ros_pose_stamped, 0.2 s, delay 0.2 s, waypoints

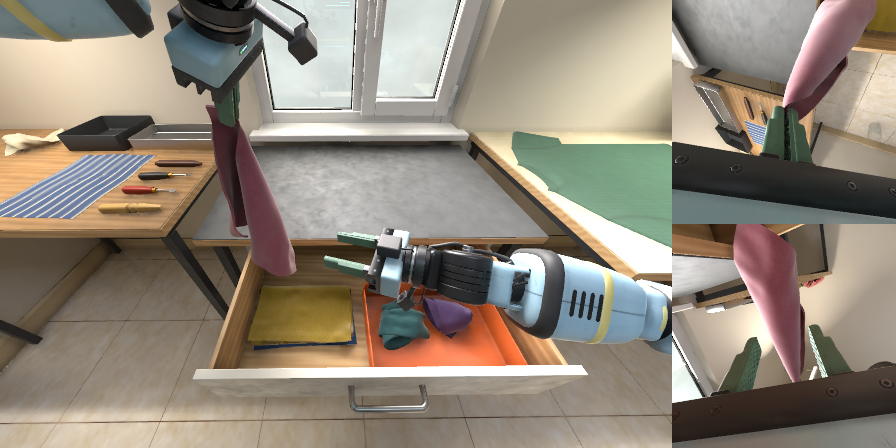R 514 -4 293, 37 92 -13, -93 37 0, 55. L 593 157 506, 41 34 -84, -90 27 -33, 3. Base. Head 0 43. Camera 241 0 613, 73 0 -68, 0 -100 0
right_pose: {position: {x: 0.5140, y: -0.0039, z: 0.2929}, orientation: {x: -0.421, y: 0.624, z: 0.370, w: 0.544}}
right_gripper: {position: 0.0548}
left_pose: {position: {x: 0.5926, y: 0.1569, z: 0.5063}, orientation: {x: -0.603, y: 0.747, z: 0.002, w: 0.279}}
left_gripper: {position: 0.0027}
base: {forward: 0.0000, left: 0.0000, turn_left: 0.000}
head: {pan: -0.001, tilt: 0.750}

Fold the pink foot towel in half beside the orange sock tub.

right_pose: {position: {x: 0.4940, y: 0.0319, z: 0.2922}, orientation: {x: -0.438, y: 0.692, z: 0.312, w: 0.482}}
right_gripper: {position: 0.0423}
left_pose: {position: {x: 0.5925, y: 0.1572, z: 0.5065}, orientation: {x: -0.602, y: 0.748, z: 0.002, w: 0.280}}
left_gripper: {position: 0.0000}
base: {forward: 0.0006, left: 0.0001, turn_left: 0.000}
